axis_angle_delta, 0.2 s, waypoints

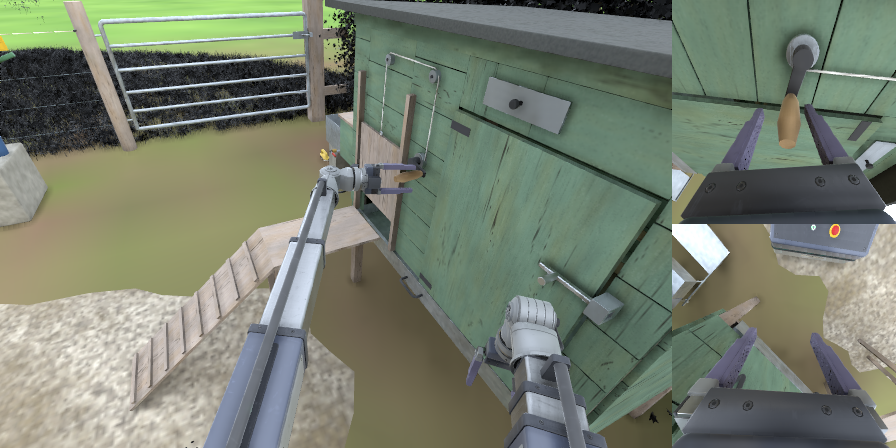R 509 -140 782, 0 0 -100, -4 100 0, 80. L 939 161 1003, 49 -87 -7, 19 3 98, 60. Camera 42 33 1496, 74 30 -60, 38 -93 0

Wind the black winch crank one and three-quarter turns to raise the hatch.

right position: 0.0 0.0 0.0
left position: 0.0 0.0 -0.1; rotation: -0.46 0.88 0.10 2.5
